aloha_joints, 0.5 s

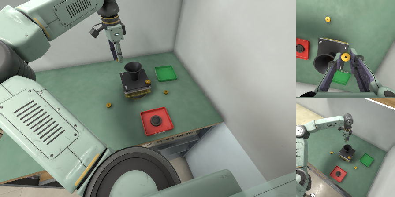R joints -46 116 83 87 64 97 -150, 749 -18 197, 0 0 -100, 96 26 0, 24. Torso joints 598. Base. Head -15 52. Camera 229 -20 521, 60 -16 -79, -26 -96 0
[-0.811, 2.032, 1.448, 1.526, 1.113, 1.697, -2.611, 0.20, 0.598, 0.000, 0.000, 0.000, -0.266, 0.905]

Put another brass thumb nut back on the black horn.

[-0.823, 1.999, 1.490, 1.578, 1.144, 1.638, -2.666, 0.13, 0.598, 0.000, 0.000, 0.000, -0.266, 0.905]
